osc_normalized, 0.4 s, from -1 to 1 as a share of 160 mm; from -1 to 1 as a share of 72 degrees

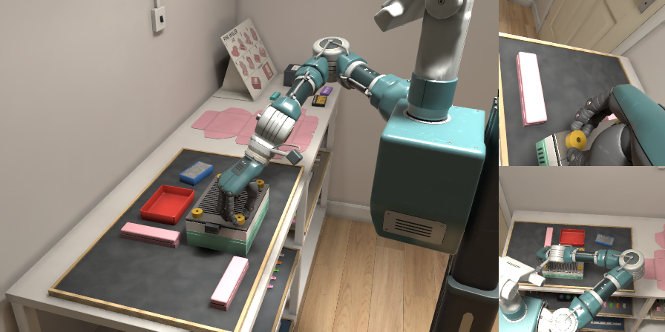R 406 25 114, -1 -2 -100, 55 83 -2, 18, tips 14 29 124, 24 61 125, 6 63 125, -10 41 57, -22 41 52. Base. Camera 21 855 743, 35 -81 -48, -91 -41 2

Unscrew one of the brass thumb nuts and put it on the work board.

[-0.011, 0.001, 0.000, 0.005, 0.001, 0.412, 0.94, 0.000, 0.000, 0.000, 0.000, 0.000, 0.000, 0.000, 0.000, 0.000, 0.000, 0.006, -0.003, 0.000, 0.000, 0.000, 0.000, 0.000, 0.000]
